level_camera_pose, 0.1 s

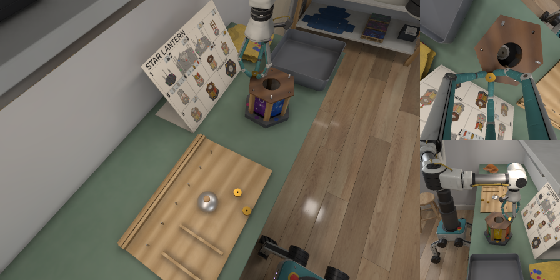R 113 556 611, 0 100 0, -46 0 -89, 18, tips 0 -15 198, 15 7 199, -12 10 199. Base. Camera 706, -7 85 52, 100 8 0
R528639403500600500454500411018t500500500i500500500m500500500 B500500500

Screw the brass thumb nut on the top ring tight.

R528639403500600500453500412004t500517495i472493489m517480490
